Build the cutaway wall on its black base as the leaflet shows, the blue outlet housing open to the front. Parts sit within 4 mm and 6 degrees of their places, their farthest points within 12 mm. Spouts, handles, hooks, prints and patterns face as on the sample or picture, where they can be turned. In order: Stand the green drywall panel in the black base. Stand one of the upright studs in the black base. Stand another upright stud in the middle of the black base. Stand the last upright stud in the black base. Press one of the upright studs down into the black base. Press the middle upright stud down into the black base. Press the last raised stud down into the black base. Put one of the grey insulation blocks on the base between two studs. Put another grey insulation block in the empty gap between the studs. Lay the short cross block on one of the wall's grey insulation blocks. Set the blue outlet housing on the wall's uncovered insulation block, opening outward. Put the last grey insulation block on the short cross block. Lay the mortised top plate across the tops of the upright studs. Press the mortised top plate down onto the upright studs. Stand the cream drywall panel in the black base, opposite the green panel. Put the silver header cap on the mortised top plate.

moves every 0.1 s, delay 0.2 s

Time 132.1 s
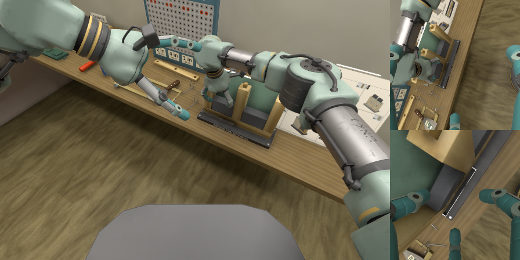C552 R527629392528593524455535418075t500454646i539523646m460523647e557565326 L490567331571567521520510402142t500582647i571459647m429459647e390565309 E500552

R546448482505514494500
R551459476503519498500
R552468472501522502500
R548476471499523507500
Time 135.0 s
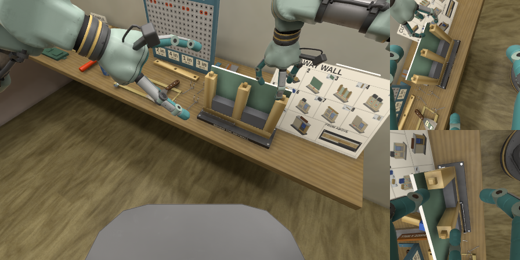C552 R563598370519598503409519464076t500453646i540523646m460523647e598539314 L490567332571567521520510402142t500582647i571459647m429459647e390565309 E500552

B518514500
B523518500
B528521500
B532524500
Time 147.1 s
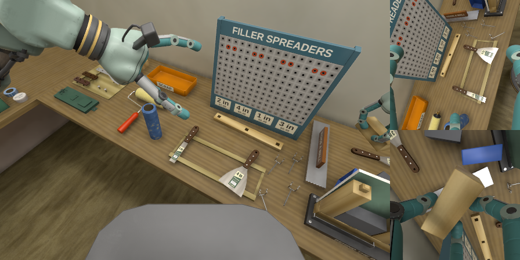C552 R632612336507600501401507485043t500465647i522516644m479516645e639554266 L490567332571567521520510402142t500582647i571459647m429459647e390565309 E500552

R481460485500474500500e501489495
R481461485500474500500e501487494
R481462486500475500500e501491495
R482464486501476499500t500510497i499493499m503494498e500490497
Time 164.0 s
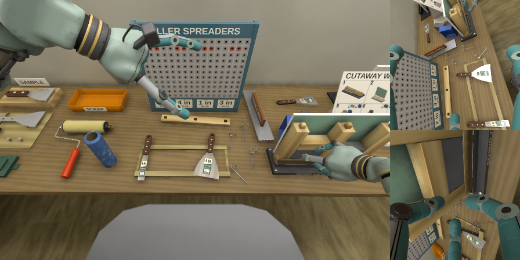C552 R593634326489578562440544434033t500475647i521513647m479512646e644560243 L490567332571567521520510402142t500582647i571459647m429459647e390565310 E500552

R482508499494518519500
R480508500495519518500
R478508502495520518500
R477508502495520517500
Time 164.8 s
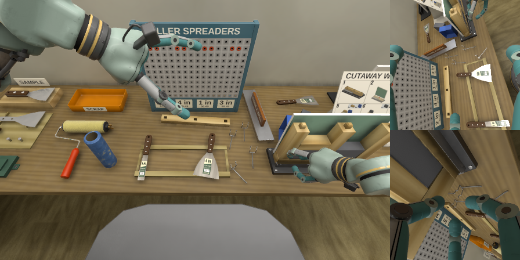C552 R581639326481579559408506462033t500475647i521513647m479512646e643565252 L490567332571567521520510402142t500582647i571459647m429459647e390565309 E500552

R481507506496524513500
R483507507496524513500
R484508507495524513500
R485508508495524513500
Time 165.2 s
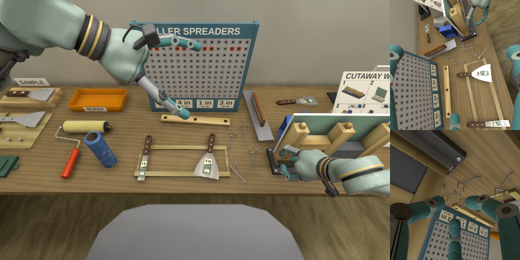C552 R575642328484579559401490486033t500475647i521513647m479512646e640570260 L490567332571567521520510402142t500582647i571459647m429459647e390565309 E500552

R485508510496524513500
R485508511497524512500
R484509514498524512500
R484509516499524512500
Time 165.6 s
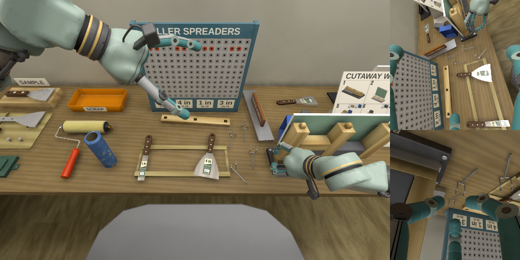C552 R570645331488580559404477512033t500475647i521513647m479512646e637575267 L490567332571567521520510402142t500582647i571459647m429459647e390565309 E500552

R484509519501524512500
R485508520503525511500e479524525
R486507523505525509500e476526525
R488506524507525508500e474526525
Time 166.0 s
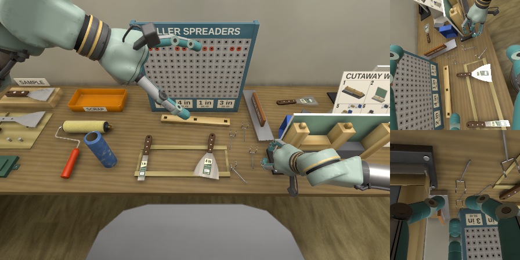C552 R566648336493580560414465537033t500475647i521513647m479512646e632582274 L490567332571567521520510402142t500582647i571459647m429459647e390565309 E500552

R491505525509525506500
R494503524510525505500
R496502523510525505500
R498501523510525505500
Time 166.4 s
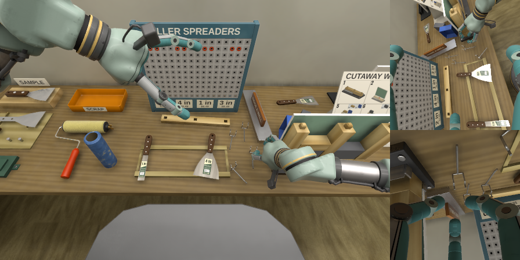C552 R563651344503576565430455555033t500475647i521513647m479512646e625590281 L490567332571567521520510402142t500582647i571459647m429459647e390565309 E500551

R499501522509526505500
R500500521509526506500
R500500520509526506500
R500499520509525507500e471521512
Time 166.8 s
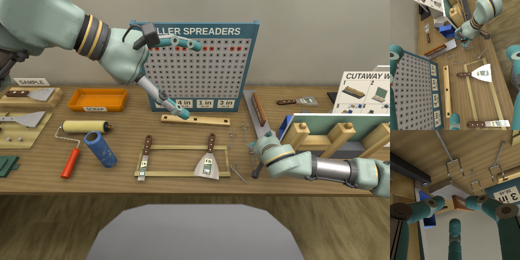C552 R562651351517569570449446567033t500475647i521513647m479512646e617599285 L490567332571567521520510402142t500582647i571459647m429459647e390565309 E500552

R501499520509525507500
R501498520510524507500
R502498519510524506500
R502498518510523506500
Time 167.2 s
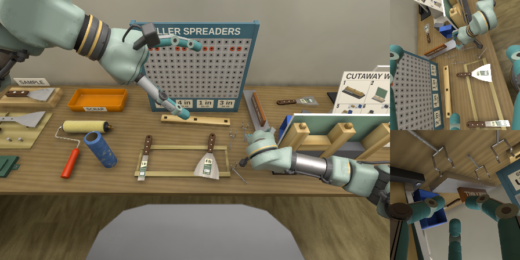C552 R563652358532565569472436572033t500475647i521513647m479512646e608606289 L490567332571567521520510402142t500582647i571459647m429459647e390565309 E500552

R502498512508517504500
hold
R501498502
hold
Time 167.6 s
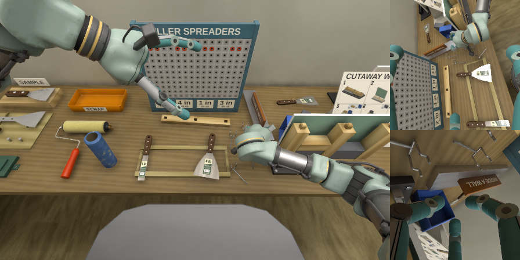C552 R564652364544560566494428569033t500475647i521513647m479512646e600612291 L490567332571567521520510402142t500582647i571459647m429459647e390565309 E500552

hold
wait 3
R501499499
hold
hold
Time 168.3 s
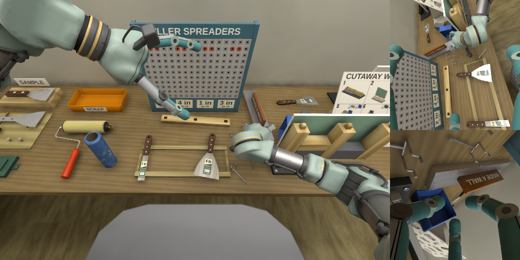C552 R564651365546559566497427568033t500475647i521513647m479512646e598613291 L490567332571567521520510402142t500582647i571459647m429459647e390565309 E500552

hold
R500498499
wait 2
R503498503504507501500
R505498508508514501500e482509505
R508498511512520501500e473513507
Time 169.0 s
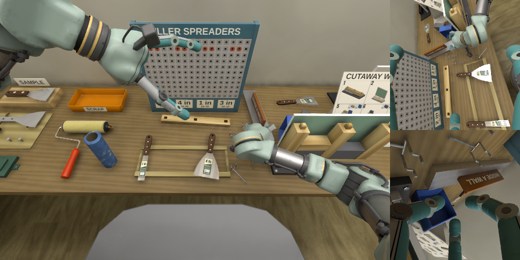C552 R565651365546559566497427568033t500475647i521513647m479512646e599613291 L490567332571567521520510402142t500582647i571459647m429459647e390565309 E500552

R509497513514523501500
R510497512514523500500
R511498510515523498500
R512499508515522497500
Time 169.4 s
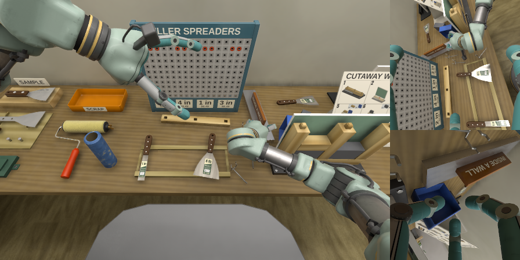C552 R567651368559552562511419558033t500475647i521513647m479512646e592616292 L490567332571567521520510402142t500582647i571459647m429459647e390565309 E500552

R513500506515522495500
R514499506516522495500
R514500505516522494500
R513499504516520492500
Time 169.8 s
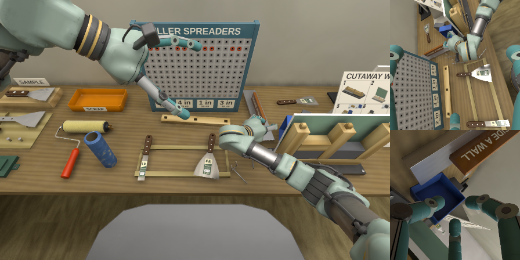C552 R572650371574541553520411541033t500475647i521513647m479512646e582621293 L490567332571567521520510402142t500582647i571459647m429459647e390565309 E500552

R513499502516518490500
R513499501516517489500e463502507
R513499500516516489500e462501506
R511499499514513490500e464500506
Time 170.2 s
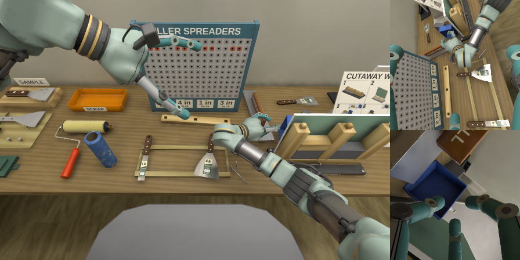C552 R576650372587526541519404521033t500475647i521513647m479512646e572623295 L490567332571567521520510402142t500582647i571459647m429459647e390565309 E500552

R508499499511510492500e469499506
R505499499507506495500
R503499499
hold
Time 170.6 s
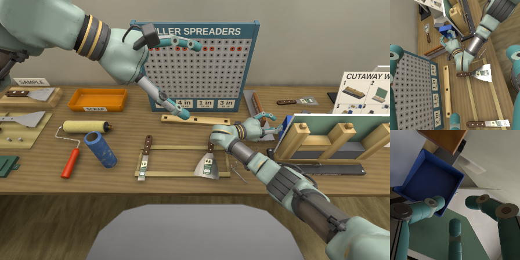C552 R580650372595511531510401504033t500475647i521513647m479512646e561624296 L490567332571567521520510402142t500582647i571459647m429459647e390565309 E500551

hold
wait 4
R502499498
hold
hold
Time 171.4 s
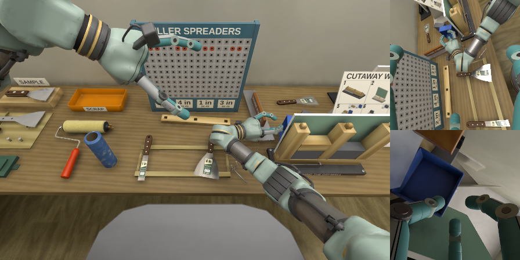C552 R580650372595509529509400502033t500475647i521513647m479512646e559624296 L490567332571567521520510402142t500582647i571459647m429459647e390565309 E500552

hold
hold
R511499502t500503499i497498499m502499499
R522500506t500506498i492495497m506496498
R532500509t500502499i497498499m502499500
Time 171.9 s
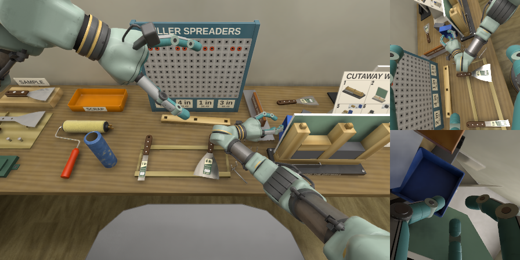C552 R581650372595509529509400502033t500475647i521513647m479512646e559624296 L490567332571567521520510402142t500582647i571459647m429459647e390565309 E500552

R535501509500500499500t500505498i494497497m505497498
R532501508t500498501i503502501m498501501
R527501507
R524500506i504502502
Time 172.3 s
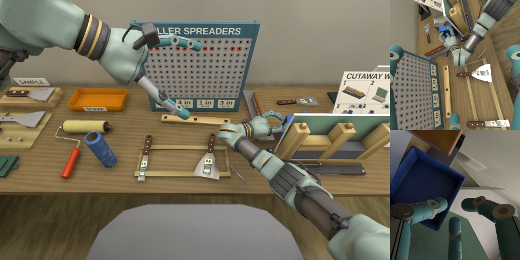C552 R589651375595509529508400502022t500480645i516509645m483510645e563622298 L490567332571567521520510402142t500582647i571459647m429459647e390565309 E500552

R520499505
R515499503
hold
R504499499
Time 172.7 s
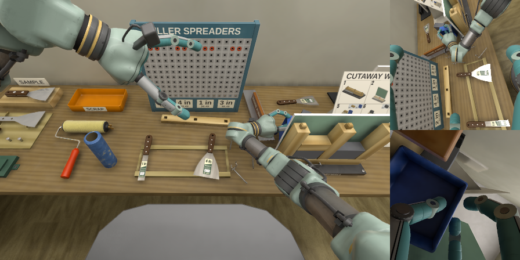C552 R597651377595508529508400502028t500478646i519511646m481511646e566620299 L490567332571567521520510402142t500582647i571459647m429459647e390565309 E500552

Rt500504500i497498500m503499500
Rt500505500i496498500m503498500
Rt500505500i496498500m503498500
Rt500505500i496498500m503498500
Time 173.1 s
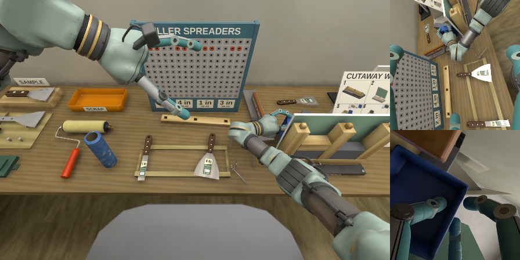C552 R598651378595508529508400502026t500479647i518511646m482511646e567620300 L490567332571567521520510402142t500582647i571459647m429459647e390565309 E500552

Rt500505500i496498500m504498500
Rt500505500i496497500
Rt500505500i496497500m504498500
Rt500505500i496497500m504498500
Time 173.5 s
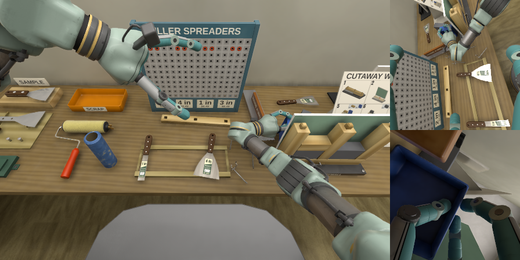C552 R598651378595508529508400502015t500486647i514508647m485508646e567620300 L490567332571567521520510402142t500582647i571459647m429459647e390565309 E500552

Rt500505500i496497500m504498500
Rt500500499i500500499m504498500
Rt500499499i500500499m504497500
Rm504497500
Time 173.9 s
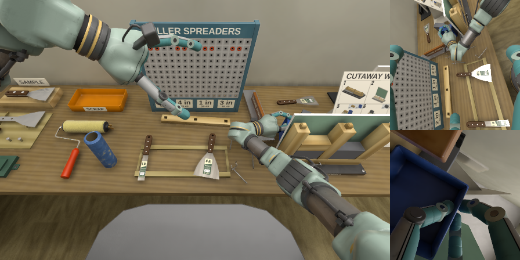C552 R598651378595508529508400502007t500490647i510506647m489507647e567620299 L490567332571567521520510402142t500582647i571459647m429459647e390565309 E500552

Rm504497500
Rm505496499
Rt500503499i497498498m504497497
Rt500506497i492495496m508494494
Rt500510495i488493493m511492491
Ri490494494
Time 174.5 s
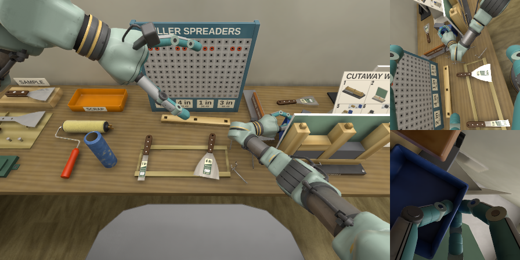C552 R598651378595508529508400502005t500488646i510506646m494505647e567620300 L490567332571567521520510402142t500582647i571459647m429459647e390565309 E500552

hold
Ri491494495m509492494
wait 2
R500491498
R500483499
R499471500
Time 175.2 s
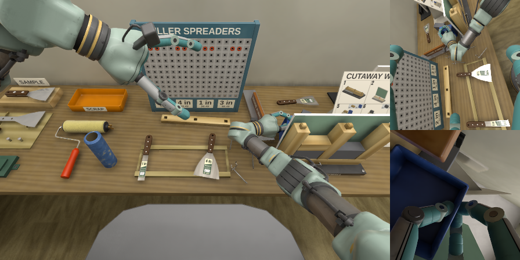C552 R598651378595508529508400502001t500490646i507505645m495505646e567620300 L490567332571567521520510402142t500582647i571459647m429459647e390565309 E500552

R497461501500499499500e514494502
R492451505500496496500e515492504
R486443508500493494500e516489505
R482437509501489494500e520489504
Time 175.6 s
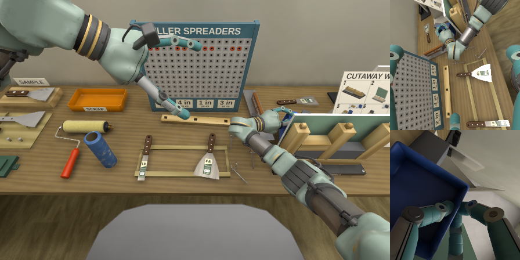C552 R597643378595508530508400502001t500490646i507505645m495504646e570620299 L490567332571567521520510402142t500582647i571459647m429459647e390565309 E500552

R480433507502485495500e527488502
R481431504502481497500e535486500
R482433500502478499500e541483498
R487438496502477500500e546479496
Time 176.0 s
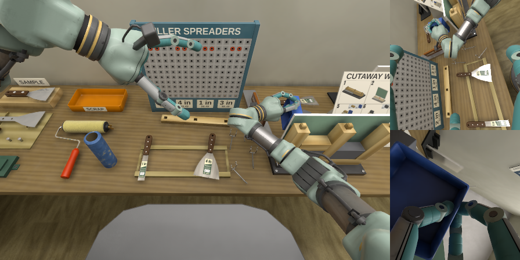C552 R592624381591503541502400502001t500490646i507505645m495504646e577617299 L490567332571567521520510402142t500582647i571459647m429459647e390565309 E500551

R491444493502476500500m510493493
R494450491502475499500
R496454489502475499500
R497456487502475499500
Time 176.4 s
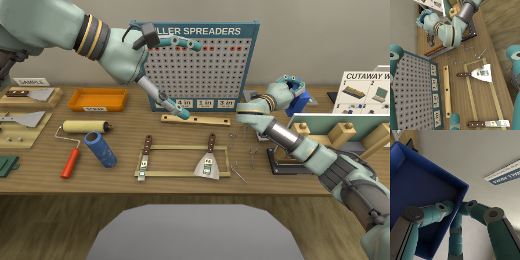C552 R587606382578502562502400500001t500490646i507505645m495504646e591612298 L490567332571567521520510402142t500582647i571459647m429459647e390565309 E500552

R498456484502475499500e553461484
R497457481501475499500e553457481
R497457477500475499500
R497460474499476499500
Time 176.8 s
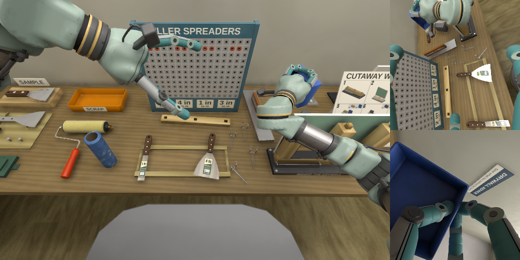C552 R586592379559500581501400499001t500490646i507505645m495504646e607603293 L490567332571567521520510402142t500582647i571459647m429459647e390565309 E500552

R497463473499478499500
R497469474499481499500
R497473478500484500500
R498482485
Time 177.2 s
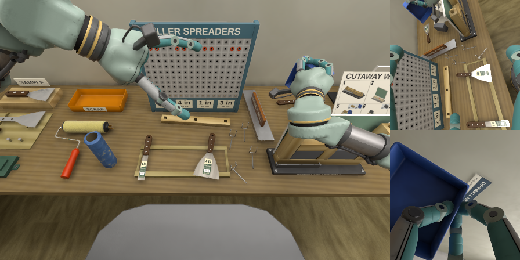C552 R584581372537500593500400500001t500490646i507505645m495504646e622589285 L490567332571567521520510402142t500582647i571459647m429459647e390565309 E500551

R498489491500494500500
R499495496
hold
hold
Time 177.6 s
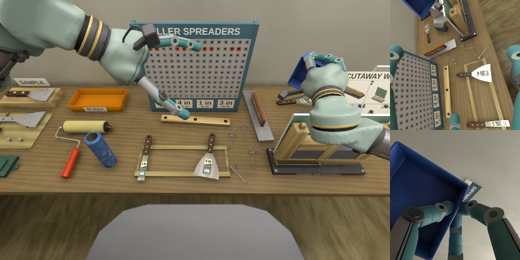C552 R583575368526500597500400500001t500490646i507505645m495504646e630582279 L490567332571567521520510402142t500582647i571459647m429459647e390565309 E500552

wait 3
R499498499
R498498499
hold
hold
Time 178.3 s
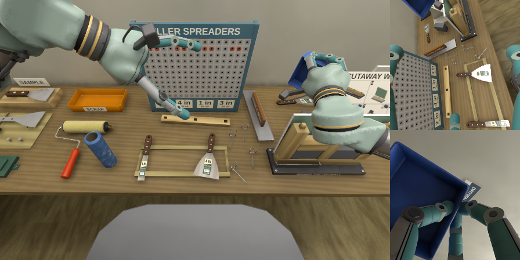C552 R583575368525500597500400500001t500490646i507505645m495504646e630581278 L490567332571567521520510402142t500582647i571459647m429459647e390565309 E500552

hold
hold
B499497501
B497489504
B493476508
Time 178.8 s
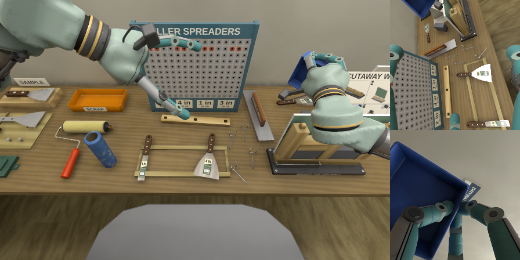C552 R583575368525500597500400500001t500490646i507505645m495504646e630582278 L490567332571567521520510402142t500582647i571459647m429459647e390565309 E500552

B489463513
B486452516
B484445518
B483441520
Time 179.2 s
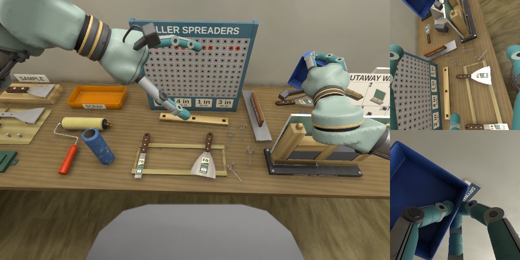C552 R584575367526500597500400500001t500490646i507505645m495504646e633581277 L491567332572566521520510402142t500582647i571459647m429459647e393565308 E500551

B483440521
B484442520
B485447518
B487456516
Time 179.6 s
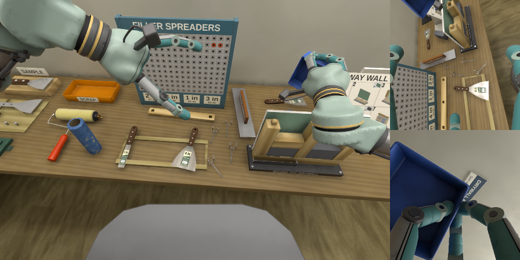C552 R583575368525500597500400500001t500490646i507505645m495504646e629582279 L490567332571567522520511403142t500582647i571459647m429459647e389565310 E500552

B490466512
B493478508
B497489503
B497492503
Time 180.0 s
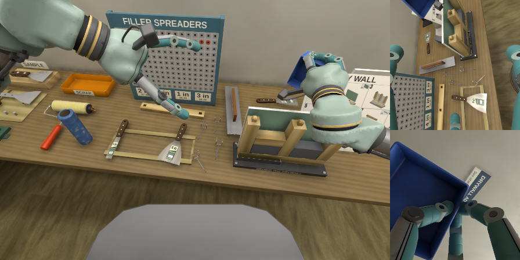C552 R582575368525500597501400500001t500490646i507505645m495504646e628582279 L489567332571567522520510403142t500582647i571459647m429459647e388566309 E500552

B493484506
B487470511
B482458515
B478449518
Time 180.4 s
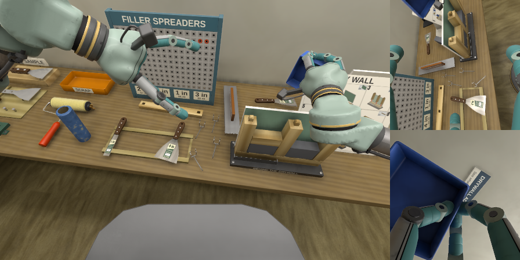C552 R583575368525500597500400501001t500490646i507505645m495504646e632582278 L490567332572566521520510402142t500582647i571459647m429459647e392565308 E500551

B475443520
B474440521
B475442521
B477446520
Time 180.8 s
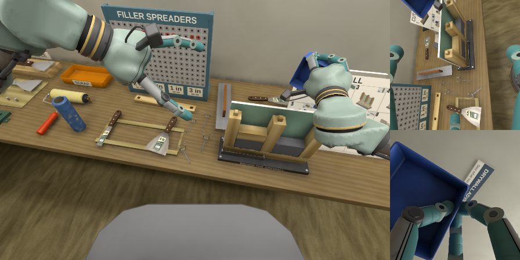C552 R584575367526500597500400500001t500490646i507505645m495504646e631581277 L491567331571567521519511402142t500582647i571459647m429459647e391565310 E500551

B480453518
B483462514
B488473510
B494485505
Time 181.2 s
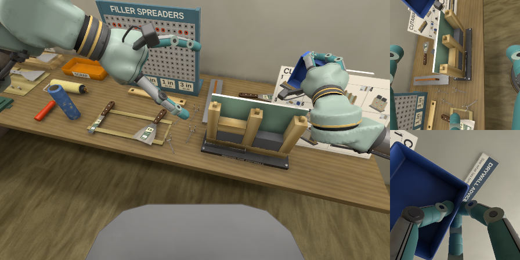C552 R582575368525500597500400500001t500490646i507505645m495504646e629582279 L489567332571567521520510403142t500582647i571459647m429459647e389566310 E500552

hold
hold
hold
hold
